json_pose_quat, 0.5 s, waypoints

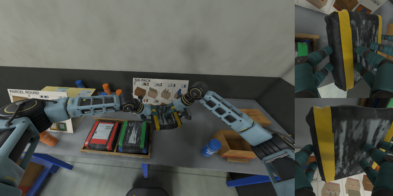R 498 -145 1048, 13 36 -92, -19 92 33, 86, tips 19 -61 129, 19 42 132, -19 40 132, -19 -61 129. L 484 -39 1045, 23 -57 -79, 0 -81 59, 40, tips 19 29 131, 19 -27 131, -19 -28 131, -19 29 131. Base. Head 0 44. Camera 137 -3 1529, 72 0 -70, 0 -100 0
{"right": {"position": [0.498, -0.145, 1.048], "rotation": [0.081, -0.083, 0.977, 0.178], "gripper": 0.086, "thumb": [0.019, -0.061, 0.129], "index": [0.019, 0.042, 0.132], "middle": [-0.019, 0.040, 0.132], "ring": [-0.019, -0.061, 0.129]}, "left": {"position": [0.484, -0.039, 1.045], "rotation": [0.306, 0.945, 0.035, 0.112], "gripper": 0.040, "thumb": [0.019, 0.029, 0.131], "index": [0.019, -0.027, 0.131], "middle": [-0.019, -0.028, 0.131], "ring": [-0.019, 0.029, 0.131]}, "base": [0.000, 0.000, 0.000], "head": [0.001, 0.767]}

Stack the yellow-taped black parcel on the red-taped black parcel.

{"right": {"position": [0.496, -0.138, 1.049], "rotation": [0.081, -0.086, 0.975, 0.186], "gripper": 0.069, "thumb": [0.019, -0.046, 0.132], "middle": [-0.019, 0.042, 0.132], "ring": [-0.019, -0.042, 0.132]}, "left": {"position": [0.484, -0.045, 1.047], "rotation": [0.316, 0.941, 0.033, 0.113], "gripper": 0.027, "index": [0.019, -0.014, 0.128], "middle": [-0.019, -0.010, 0.126]}, "base": [-0.014, 0.148, -0.032]}
